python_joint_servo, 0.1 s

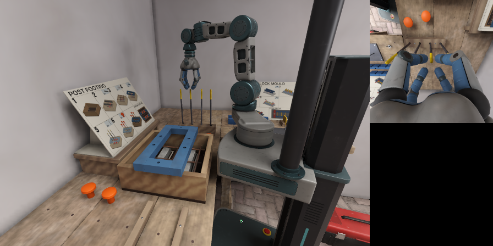R joints 63 -53 0 97 0 82 19, 457 -203 306, 0 0 -100, 88 -48 0, 30, tips 0 -24 157, 25 0 157, 0 25 157, -25 0 157. Torso joints 595. Base. Camera 3 673 470, 46 -81 -37, -87 -48 -3
arm.servo_j([1.098, -0.931, 0.004, 1.698, 0.008, 1.439, 0.325])
arm.gripper.move(0.030)
arm.move_thumb(0.000, -0.024, 0.157)
arm.move_index(0.025, 0.000, 0.157)
arm.move_middle(0.000, 0.025, 0.157)
arm.move_ring(-0.025, 0.000, 0.157)
torso.move(0.595)
base.move(0.000, 0.000, 0.000)

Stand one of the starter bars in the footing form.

arm.servo_j([1.116, -0.945, 0.011, 1.784, 0.005, 1.345, 0.325])
arm.gripper.move(0.023)
arm.move_thumb(0.000, -0.019, 0.157)
arm.move_index(0.020, 0.000, 0.157)
arm.move_middle(0.000, 0.021, 0.157)
arm.move_ring(-0.021, 0.000, 0.157)
